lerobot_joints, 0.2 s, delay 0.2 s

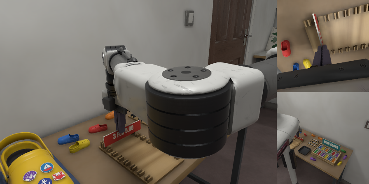R joints -61 86 90 113 -86 -91 60, 694 37 68, 0 0 -100, -93 38 0, 2. Torso joints 628. Base. Camera 403 514 385, 40 -85 -33, -91 -41 -3
{"j1.pos": -61.2, "j2.pos": 86.4, "j3.pos": 90.2, "j4.pos": 113.1, "j5.pos": -86.5, "j6.pos": -91.4, "j7.pos": 60.3, "grip.pos": 2, "t1.pos": 628.5, "forward.pos": 0.0, "left.pos": 0.0, "turn_left.pos": 0.0}

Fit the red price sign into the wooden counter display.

{"j1.pos": -59.4, "j2.pos": 89.4, "j3.pos": 86.5, "j4.pos": 117.4, "j5.pos": -91.1, "j6.pos": -93.7, "j7.pos": 54.3, "grip.pos": 0, "t1.pos": 627.9, "forward.pos": -0.2, "left.pos": 0.0, "turn_left.pos": 0.0}
